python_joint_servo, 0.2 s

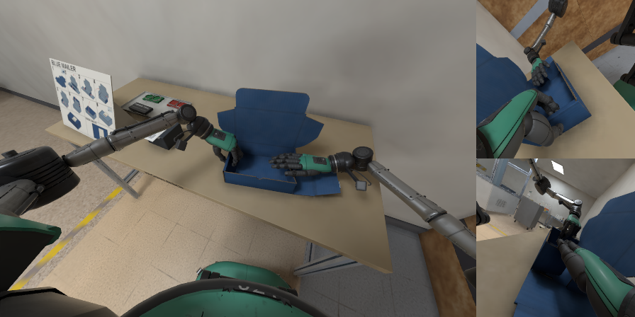R joints 41 42 -49 76 121 -68 -81, 460 -115 805, -13 47 -87, 10 88 46, 29, tips 51 105 75, 27 144 96, 4 153 102, -17 145 98, -40 122 86. L joints 59 49 -65 91 105 -62 -64, 476 117 848, 0 -12 -99, 1 99 -12, 13, tips 15 -35 123, 24 -62 125, 6 -63 124, -10 -41 60, -21 -40 55. Torso joints 261. Base. Head 10 45. Camera 124 14 1309, 62 12 -77, 17 -98 -2
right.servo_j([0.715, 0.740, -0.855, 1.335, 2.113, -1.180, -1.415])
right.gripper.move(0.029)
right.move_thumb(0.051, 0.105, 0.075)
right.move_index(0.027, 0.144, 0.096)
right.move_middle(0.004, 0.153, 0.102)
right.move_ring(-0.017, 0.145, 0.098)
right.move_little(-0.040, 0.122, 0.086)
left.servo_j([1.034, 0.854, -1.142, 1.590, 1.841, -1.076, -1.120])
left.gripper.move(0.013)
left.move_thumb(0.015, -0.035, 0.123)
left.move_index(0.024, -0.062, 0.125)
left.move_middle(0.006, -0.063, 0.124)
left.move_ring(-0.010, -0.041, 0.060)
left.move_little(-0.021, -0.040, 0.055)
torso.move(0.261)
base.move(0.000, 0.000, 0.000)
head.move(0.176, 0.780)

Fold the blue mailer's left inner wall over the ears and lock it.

right.servo_j([0.713, 0.734, -0.861, 1.321, 2.110, -1.183, -1.416])
right.move_thumb(0.051, 0.104, 0.076)
right.move_index(0.027, 0.144, 0.097)
right.move_middle(0.004, 0.154, 0.102)
right.move_ring(-0.018, 0.145, 0.097)
right.move_little(-0.040, 0.122, 0.087)
left.servo_j([0.955, 0.861, -1.071, 1.538, 1.992, -1.067, -1.284])
left.gripper.move(0.000)
left.move_thumb(0.019, -0.066, 0.108)
left.move_index(0.021, -0.045, 0.118)
left.move_middle(0.005, -0.049, 0.118)
left.move_ring(-0.010, -0.042, 0.057)
left.move_little(-0.021, -0.041, 0.053)
